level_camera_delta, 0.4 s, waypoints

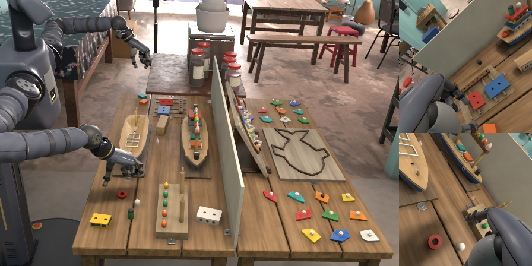R -214 813 1134, 0 100 0, 82 0 57, 96, tips 15 -12 123, 23 106 124, 6 106 125, -10 40 66, -22 39 60. L -245 695 1900, 0 100 0, -100 0 2, 18, tips 15 -24 124, 15 -70 125, 6 -43 74, -10 -40 66, -21 -39 59. Camera 914, 3 48 88, 100 -6 0

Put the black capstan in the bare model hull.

R496534492499505499500t500500500i500500500m500500500r500500499l500500500 L604553478501497500507t500504501i500495501m500500501r500500501l500500500
